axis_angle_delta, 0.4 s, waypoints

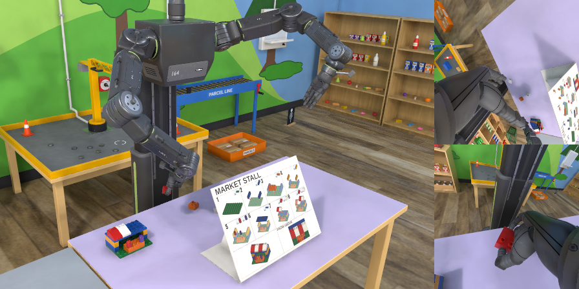R 241 -197 121, -25 -34 -91, -75 65 -3, 28, tips 13 13 91, 13 68 91, 5 38 53, -8 34 48, -17 31 48. L 496 310 441, 2 -80 -60, 53 -50 69, 81, tips 13 10 103, 18 -89 104, 3 -90 105, -11 -90 102, -24 -88 86. Base. Camera 1355 -1003 865, -67 64 -37, 68 73 3

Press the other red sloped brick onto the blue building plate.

right position: 1.1 -3.7 0.5; rotation: 0.00 -0.01 -1.00 28.8; gripper: 1.4; thumb: 0.0 0.9 -0.2; index: 0.1 -0.7 -0.1; middle: 0.0 0.0 0.1; ring: 0.0 0.0 0.0; little: 0.1 0.0 0.0
left position: 0.0 0.0 0.0; rotation: 1.00 -0.02 0.03 0.1; index: 0.0 0.0 0.0; middle: 0.0 0.0 0.0
